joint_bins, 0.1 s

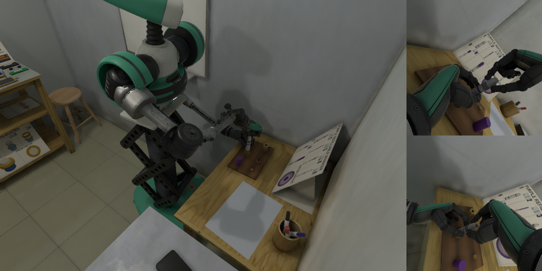R joints 68 11 -96 90 37 -46 43, 413 169 134, 4 5 -100, 61 79 7, 10, tips 17 27 125, 16 58 126, 6 45 69, -10 42 62, -22 41 56. L joints -22 5 0 88 -21 30 113, 412 172 82, 66 -76 0, -76 -66 1, 15, tips 15 -29 124, 23 -58 126, 7 -59 125, -10 -43 56, -22 -42 51. Torso joints 320. Base. Camera 588 -732 916, -33 68 -66, 89 45 1

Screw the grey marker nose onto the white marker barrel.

128 128 128 128 128 128 128 36 124 128 128 131 128 128 128 128 128 128 128 128 128 128 128 128 128 128 128 128 128 128 0 128 128 128 128 128 128 128 128 128 128 128 128 128 128 128 128 128 128 128
